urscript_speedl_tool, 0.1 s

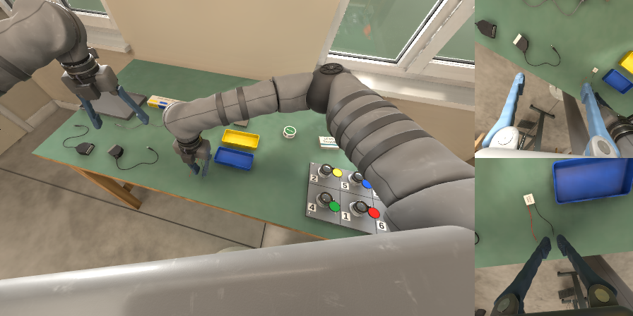R -130 574 320, 1 100 0, 97 -1 -24, 14. L -349 408 398, 0 100 0, 99 0 13, 124. Camera 633, 0 84 55, 100 0 0

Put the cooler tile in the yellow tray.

speedl(in_tool([0.000, 0.000, 0.000, 0.00, 0.00, 0.00]), a=5) # right
rq_move(227) # right
speedl(in_tool([0.000, 0.000, 0.000, 0.00, 0.00, 0.00]), a=5) # left
rq_move(0) # left
